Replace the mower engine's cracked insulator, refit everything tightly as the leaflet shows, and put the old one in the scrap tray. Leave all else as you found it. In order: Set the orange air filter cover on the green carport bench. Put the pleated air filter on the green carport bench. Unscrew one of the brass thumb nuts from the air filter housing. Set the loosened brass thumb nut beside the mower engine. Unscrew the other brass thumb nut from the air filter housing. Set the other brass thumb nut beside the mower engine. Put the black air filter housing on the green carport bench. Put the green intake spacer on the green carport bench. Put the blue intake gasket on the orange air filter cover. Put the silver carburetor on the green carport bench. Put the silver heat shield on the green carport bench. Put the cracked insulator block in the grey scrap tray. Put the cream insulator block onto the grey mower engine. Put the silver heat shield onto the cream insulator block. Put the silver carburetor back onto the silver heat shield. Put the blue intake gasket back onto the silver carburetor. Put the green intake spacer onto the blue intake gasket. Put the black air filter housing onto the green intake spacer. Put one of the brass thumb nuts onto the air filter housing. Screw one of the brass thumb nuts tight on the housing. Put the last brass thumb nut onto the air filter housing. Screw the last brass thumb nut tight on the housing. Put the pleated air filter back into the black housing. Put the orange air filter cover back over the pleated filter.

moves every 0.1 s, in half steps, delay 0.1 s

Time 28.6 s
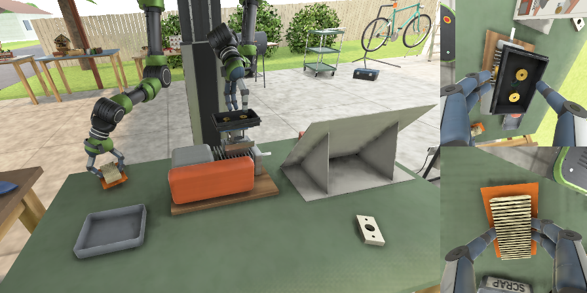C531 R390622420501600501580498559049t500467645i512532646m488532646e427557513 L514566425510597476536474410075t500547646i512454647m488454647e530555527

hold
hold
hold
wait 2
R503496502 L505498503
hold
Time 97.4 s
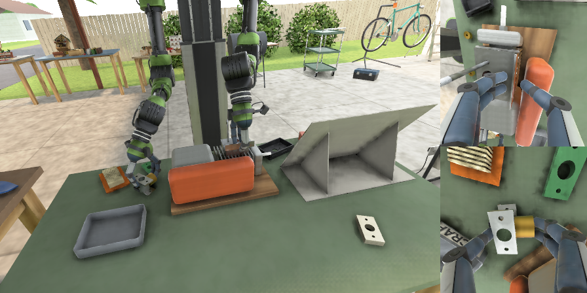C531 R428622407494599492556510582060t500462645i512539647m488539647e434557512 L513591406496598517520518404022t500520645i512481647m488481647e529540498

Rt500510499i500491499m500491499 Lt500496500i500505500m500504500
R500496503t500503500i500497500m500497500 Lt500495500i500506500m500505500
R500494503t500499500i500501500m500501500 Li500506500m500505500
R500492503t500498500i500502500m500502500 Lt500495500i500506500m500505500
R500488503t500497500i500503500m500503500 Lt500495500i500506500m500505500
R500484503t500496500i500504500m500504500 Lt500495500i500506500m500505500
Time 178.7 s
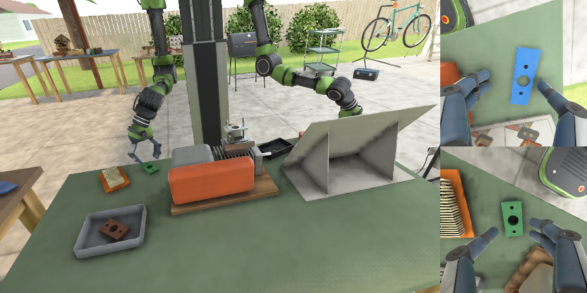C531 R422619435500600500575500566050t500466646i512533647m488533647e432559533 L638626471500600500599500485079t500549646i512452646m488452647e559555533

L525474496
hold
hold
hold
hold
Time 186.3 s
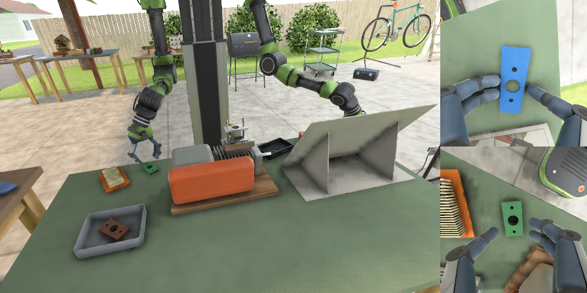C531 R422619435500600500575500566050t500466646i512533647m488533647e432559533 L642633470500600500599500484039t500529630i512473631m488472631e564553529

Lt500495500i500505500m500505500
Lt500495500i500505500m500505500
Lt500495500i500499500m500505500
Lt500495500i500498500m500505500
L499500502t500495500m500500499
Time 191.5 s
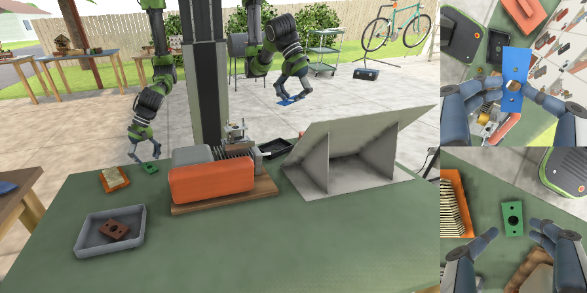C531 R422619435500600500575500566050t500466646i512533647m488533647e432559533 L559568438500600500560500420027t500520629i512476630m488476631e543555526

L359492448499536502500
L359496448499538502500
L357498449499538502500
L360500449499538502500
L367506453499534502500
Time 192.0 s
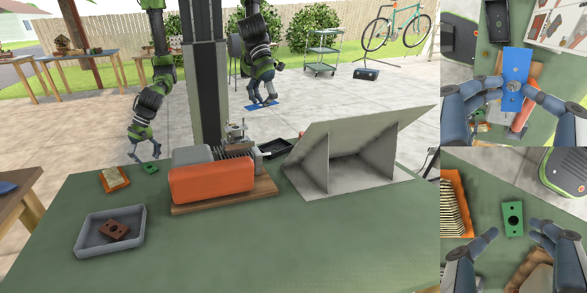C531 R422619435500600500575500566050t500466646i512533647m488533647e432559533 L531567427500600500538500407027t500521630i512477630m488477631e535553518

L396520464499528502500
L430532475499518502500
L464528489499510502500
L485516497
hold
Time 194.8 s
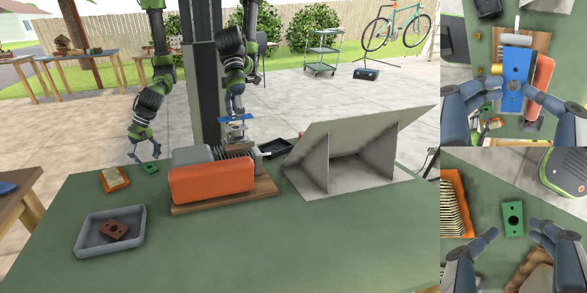C531 R422619435500600500575500566050t500466646i512533647m488533647e432559533 L511573419498600499520499402027t500521630i512477630m488477631e530550514

L500504503
hold
hold
hold
R500516503 L502512501
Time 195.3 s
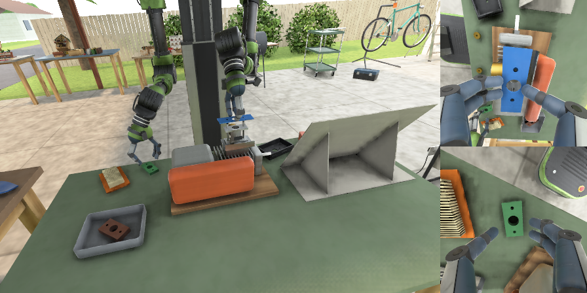C531 R422619435500600500575500566050t500466646i512533647m488533647e432559533 L511574419498600499520499402027t500521630i512477630m488477631e530550514

R500532503 L502526501
R500542503 L500534503
R500540500 L500534503
R500536500 L500528503
R502532501 L500520503
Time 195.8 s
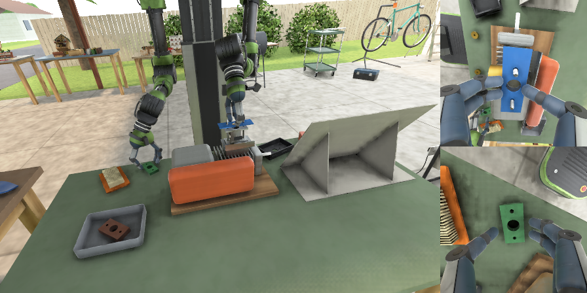C531 R422625435500600500575500566050t500466646i512533647m488533647e432559533 L511579419498600499520499402027t500521630i512477630m488477631e530551515

R500520503
R500510503 L502504501
hold
hold
hold
Rt500505500i500494500m500495500 Lt500498499i500501499m500502499
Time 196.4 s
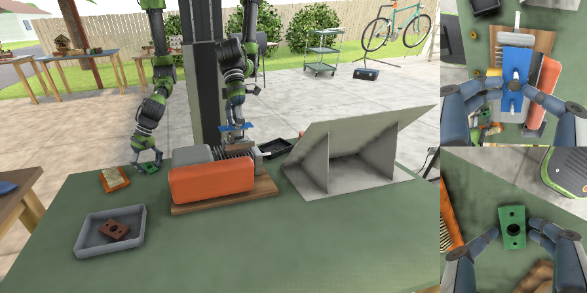C531 R422629435500600500575500566050t500466646i512533647m488533647e432559532 L511581419498600499520499402027t500521630i512476630m488477631e531551516

Lt500501500i500501500m500501500
Rt500505500i500494500m500495500 Lt500502500i500498500m500498500
Rt500505500i500494499m500495500 Lt500503500i500497500m500497500
Rt500505500i500494499m500495500 Lt500504500i500495500m500495500
Rt500502500i500494500m500495500 Lt500510500i500492502m500492500
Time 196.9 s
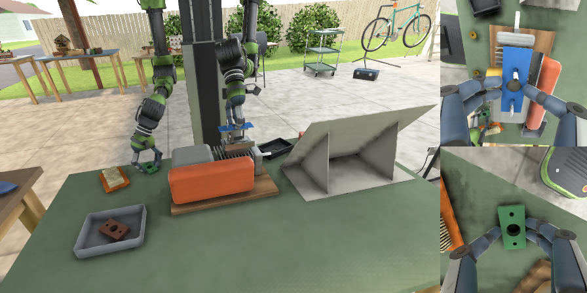C531 R422629435500600500575500566038t500472646i512527647m488527647e432559532 L511581419498600499520499402031t500523629i512475630m488475631e531551516

Rt500504499i500497499m500498499 Lt500510500i500494501
Rt500510497i500493498m500494498 Li500496500m500496499
Rt500517495i500489497m500490497
Rt500517494i500487496m500488497
Ri500486496m500487497
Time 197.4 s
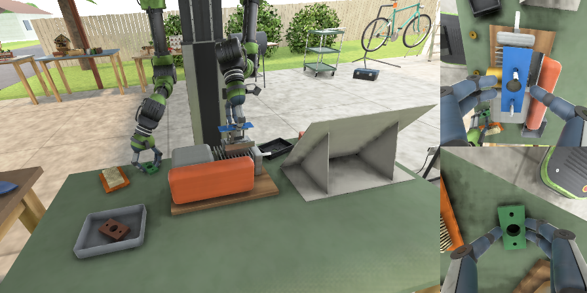C531 R422629435500600500575500566035t500474645i512526647m488526646e432559532 L511581419498600499520499402048t500533630i512468631m488468631e531551516

Rt500516495
L500498503
Rm500487496
L500496503
L500494503
L500488503
L500482503
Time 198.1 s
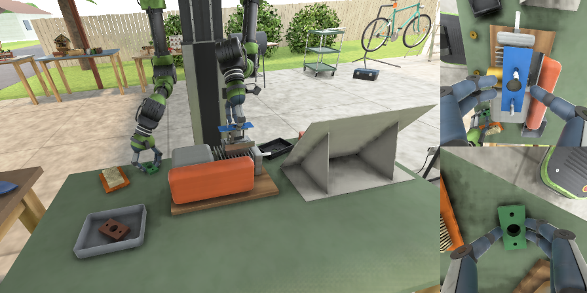C531 R422629435500600500575500566034t500474645i512526647m488526646e432559532 L511581419498600499520499402048t500533630i512468631m488468630e531551516

L500476503
L502472501
L502470501
L502470501
L500476503
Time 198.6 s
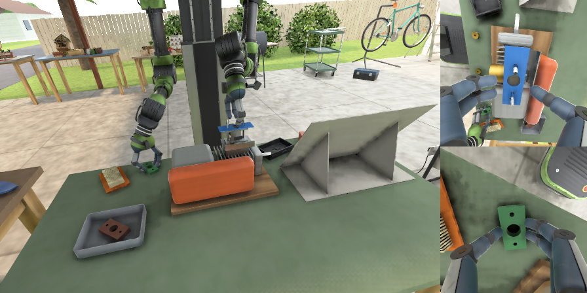C531 R422629435500600500575500566034t500474645i512526647m488526646e432559532 L511576419498600499520499402048t500533630i512468631m488468630e530551515

L500484503
hold
hold
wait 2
Lt500506505i500495505m500495505
Lt500519514i500482514m500482514
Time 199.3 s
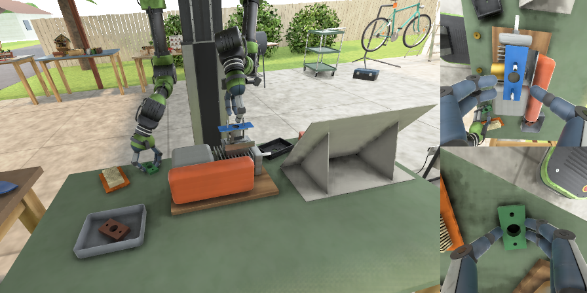C531 R422629435500600500575500566034t500474645i512526647m488526646e432559532 L511574419498600499520499402048t500533630i512468631m488468630e530550514

Lt500533516i500468516m500468516
Lt500532511i500466510m500466510
Lt500519504
Lt500511499i500489499m500489499
Lm500497500
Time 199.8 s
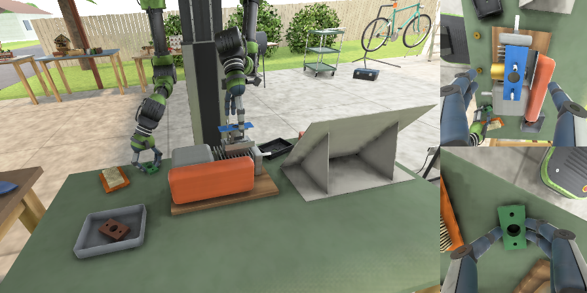C531 R422629435500600500575500566034t500474645i512526647m488526646e432559532 L511574419498600499520499402124t500570647i512429647m488429647e530550514

hold
L500496503t500496500i500504500m500505500
R502488501 L500476503t500488500i500512500m500512500
R502472501 L504454505t500488500i500512500m500511500
R503442502 L526446523500494500500t500497500i500501500m500499500
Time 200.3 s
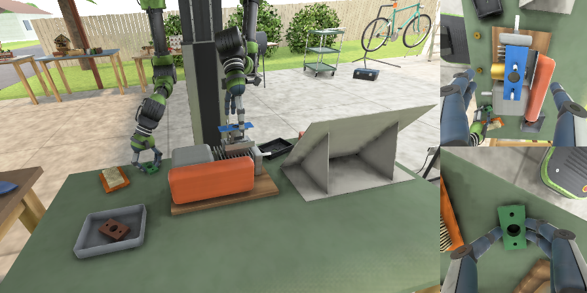C531 R422629435500600500575500566034t500474645i512526647m488526646e432559532 L511573419498600499520499402121t500569646i512431647m488432647e530550514

R504412501500498500500 L551452543500490500500t500494501i500504501m500505501
R510386500500496500500 L580470568501484498500t500499500i500501500m500501500
R520370499500494500500 L598486583501480498500t500492501i500508501m500508501
R531362497500490500500 L607504592501478498500t500487501i500511501m500510501
R543362494500486500500 L609518596501478498500t500501499i500500499m500500499
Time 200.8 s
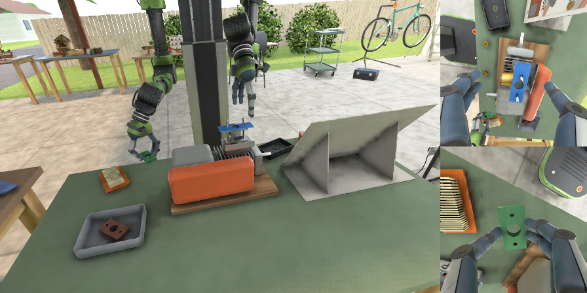C531 R423612435500600500574500567034t500474645i512526647m488526646e432559533 L521565427499600499527499404105t500561646i512439647m488439648e533553518

R556366490500480500500 L606532593501478498500t500500499i500500499m500500499
R568372489501476498500 L604546589503478500500t500507499i500495499m500496499
R581382488501472498500 L597564585503480500500t500504499m500498499
R594392485503468500500 L590582577501480498500
R606404484503464500500 L578600569501484498500
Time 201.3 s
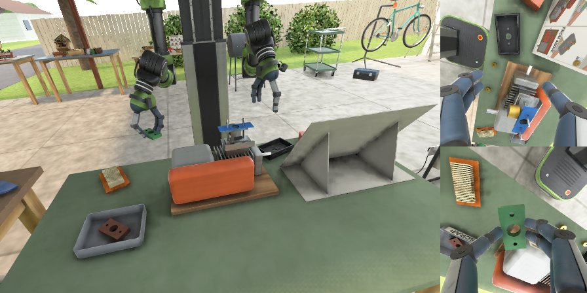C531 R435586433500600500565500576034t500474645i512526647m488526646e433559527 L542572445499600499541500409102t500560646i512441647m488441647e540558537

R616414481503460500500 L566612559501486498500
R624428479501458498500t500515496m500486496 L552624548501490498500
R630438478501456498500 L540632537501492498500
R633452478501454498500 L527636528500494497500
R635460477501454498500 L520632521
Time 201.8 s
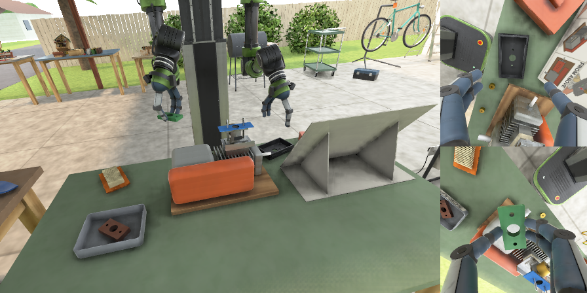C531 R457569429500600501542499591035t500474645i512525647m488526646e439557514 L555594456499600500549501413104t500561645i512440647m488440646e540559555

R640468478501452498500 L510616514498496499500
R641474476500452497500 L504590508
R643482477500452497500 L501558506
R641490476500452497500
R640496478500452497500
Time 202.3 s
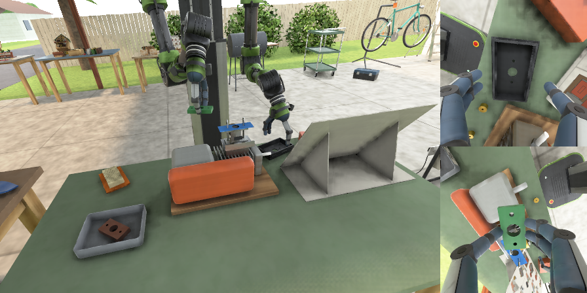C531 R485563424500600502510498599035t500474645i512525647m488526646e449553503 L557616458500600500552500414104t500561645i512440647m488440646e540558559

R631504479500454500500
R602520483500464500500
R568532489498476499500
R535528495500488497500
R513516499
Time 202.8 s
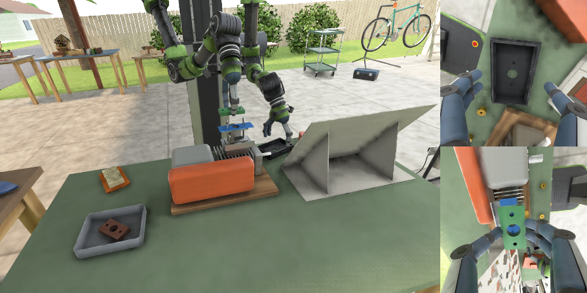C531 R509565419499600502482498598035t500474645i512525647m488526646e459548497 L558618458500600500552500414104t500561645i512440647m488440646e540558560

hold
hold
R499500502
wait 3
L497498500
R496498502
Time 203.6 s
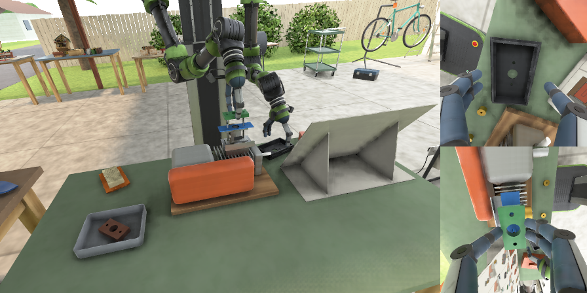C531 R511568419500600502480498598035t500474645i512525647m488526646e459548497 L557618458500600500552500414104t500561645i512440647m488440646e540558560

hold
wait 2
R499502502
R498504499499500502500
R498506499
R499506502
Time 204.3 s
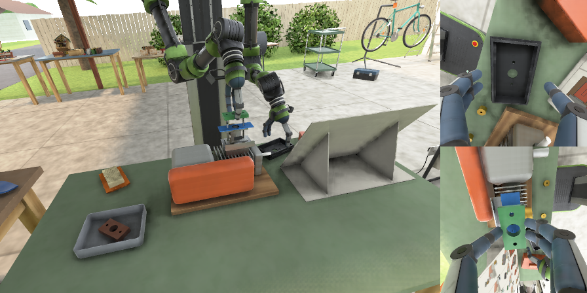C531 R511568419499600502480498598035t500474645i512525647m488526646e459548497 L557617458500600500552500414104t500561645i512440647m488440646e540558560

R499508502
R499508502
R499508502
R499508502
hold
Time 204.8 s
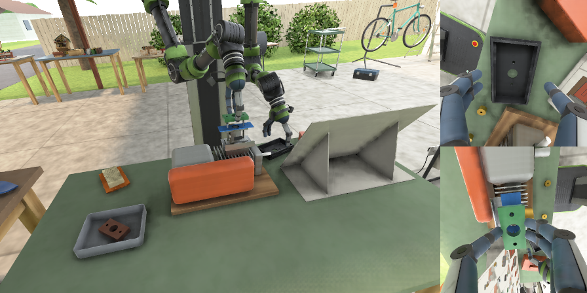C531 R511570419499600501480498598035t500474645i512525647m488526646e459548498 L557617458500600500552500414104t500561645i512440647m488440646e540558560

hold
hold
hold
R498512503 L494516501
R498522503 L493532500
R498530503 L491542499
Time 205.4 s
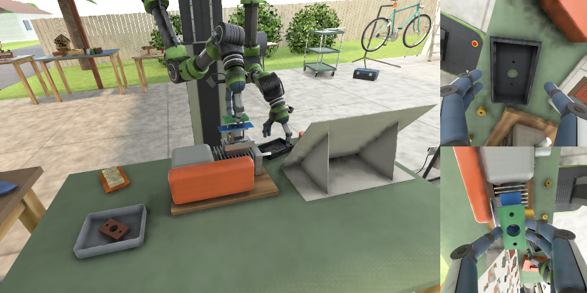C531 R511571419499600501480498598035t500474645i512525647m488526646e459548498 L557619458500600500552500415104t500561645i512440647m488440646e540558560

R499526502 L493542500
R499522502 L497538500
R499516502 L499532502
L499522502
R497504500 L499510502
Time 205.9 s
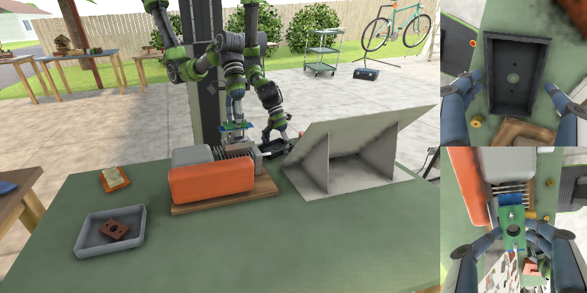C531 R511576419499600501480498598035t500474645i512525647m488526646e458549500 L556627458500600500552500414104t500561645i512440647m488440646e540559559

hold
hold
R499498502t500511497i500489496m500490497 Lt500495500i500503499m500505500
Rt500504499i500496499m500496499 Li500504499
R499496502t500499500i500501500m500501500 Lt500495500i500504500m500506500
R499494502t500498500i500502500m500502500 Lt500495500i500506500m500506500
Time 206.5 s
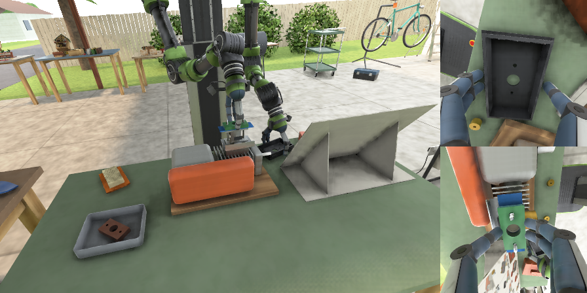C531 R511577419499600501480498598035t500473645i512526646m488526646e457549500 L556628458500600500552500414098t500558645i512443646m488443646e540559558

R499492502t500497500i500503500m500503500 Lt500495500i500506500m500506500
R499492502t500496500i500504500m500504500 Lt500498500i500505500m500501500
R499488502t500495500i500506500m500505500 Lt500496501i500502501m500503501
R499486502 Lt500489501i500507501m500508501
R499484502i500503500 Lt500482500i500512501m500514501
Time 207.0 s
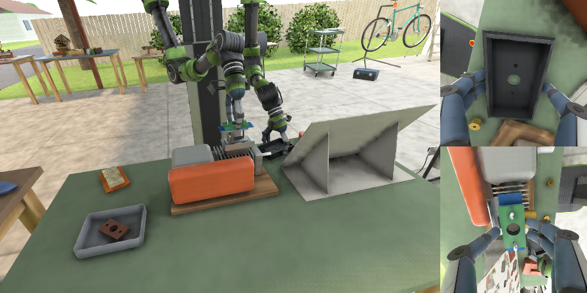C531 R511576419499600501480498598045t500468645i512530647m488530646e458549499 L556628458500600500552500414092t500555645i512447646m488446646e540559558

R499486502 Lt500481499i500514500m500515500
R499490502 Li500515500m500516500
hold
hold
Lt500482500
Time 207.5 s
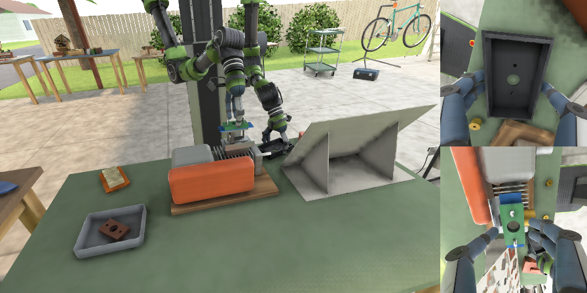C531 R511573419499600501480499598049t500466645i512533647m488532646e458549499 L556628458500600500552500414089t500553645i512447647m488447647e540559558

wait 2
R499476502t500508500i500492500m500492500 L499486502
R495458507500502500500t500501500i500498500m500499500 L499472502
R480448525500512500500t500507499i500494499m500495499 L497442500
R459454552500522500500t500504500i500495500m500495500 L497414500
R438472579500534500500m500496500 L492386497500502500500
